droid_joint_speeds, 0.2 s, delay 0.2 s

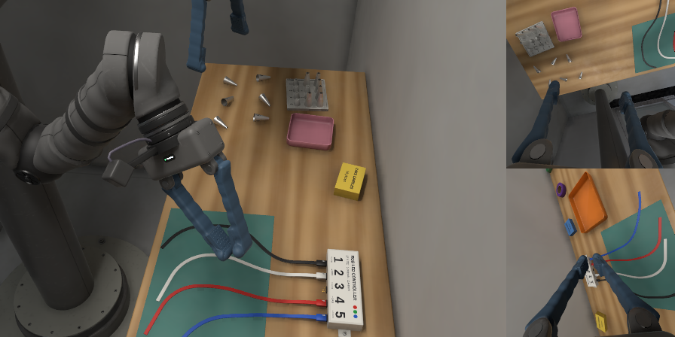R joints 23 -8 13 121 104 126 34, 549 -392 161, 48 -43 -76, -78 18 -60, 10. L joints 96 15 -91 95 131 -109 88, 491 -16 223, 0 0 -100, -45 -89 0, 124. Camera 595 -772 683, -4 71 -71, 100 6 1

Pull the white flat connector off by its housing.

[-0.37, 0.46, -0.27, -0.20, 1.14, -1.18, -0.55, 0.92, 0.00, 0.00, 0.00, 0.00, 0.00, 0.00, 0.00, 0.00]
